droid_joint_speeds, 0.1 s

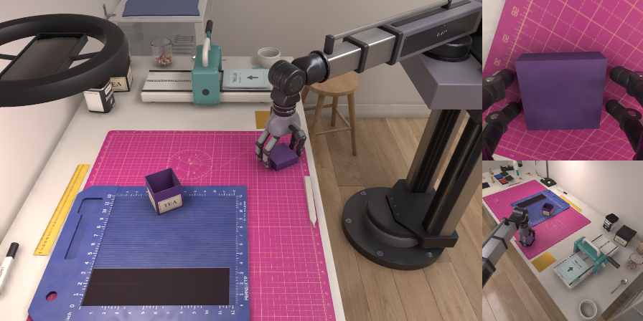R joints -34 101 101 0 -90 4, 614 383 23, 0 0 -100, 86 50 0, 88, tips 18 -52 146, 18 52 147, -18 52 147, -18 -52 147. Torso joints 699. Camera 718 1256 754, 1 -76 -65, -100 -1 0

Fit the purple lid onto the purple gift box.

[0.00, 0.000, 0.000, 0.00, 0.00, 0.00, 0.32, 0.000, 0.031, 0.000, 0.000, 0.000, 0.000, 0.000, 0.000, 0.000, 0.000, 0.000, 0.000, 0.000]
